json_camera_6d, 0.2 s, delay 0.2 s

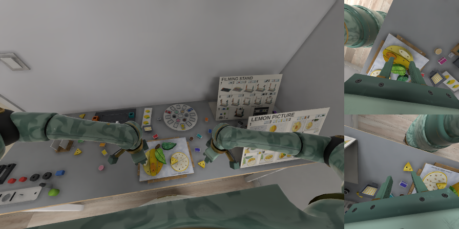R 191 209 563, 1 64 76, -80 47 -39, 51. L -144 199 537, 0 64 77, -47 -68 57, 42. Base. Head -8 50. Camera 669, 0 -64 -77
{"right": {"position": [0.191, 0.209, 0.563], "rotation": [0.605, 0.607, -0.516, -0.797, 0.466, -0.385], "gripper": 0.051}, "left": {"position": [-0.144, 0.199, 0.537], "rotation": [-0.882, 0.364, -0.298, -0.471, -0.677, 0.566], "gripper": 0.042}, "base": [0.000, 0.000, 0.000], "head": [-0.141, 0.874]}

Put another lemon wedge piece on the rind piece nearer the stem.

{"right": {"position": [0.164, 0.225, 0.587], "rotation": [0.794, 0.463, -0.393, -0.608, 0.611, -0.508], "gripper": 0.051}, "left": {"position": [-0.251, 0.195, 0.511], "rotation": [-0.882, 0.360, -0.304, -0.471, -0.675, 0.567], "gripper": 0.042}, "base": [0.000, 0.000, 0.000], "head": [-0.141, 0.874]}
